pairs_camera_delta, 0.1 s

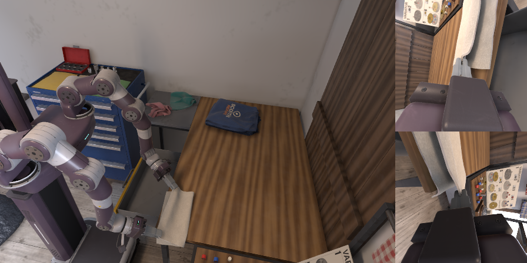R -167 434 1062, 87 38 32, 49 -61 -62, 4. L -118 277 1256, 64 74 -22, -49 61 62, 3. Base. Camera 1865, 3 -77 -64

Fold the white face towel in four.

R: position x=+0 y=+2 z=+0 rotation rx=+0.1 ry=+0.8 rz=-0.2 grip=+2 | L: position x=-2 y=+1 z=+0 rotation rx=+0.1 ry=+0.4 rz=-0.5 grip=-1
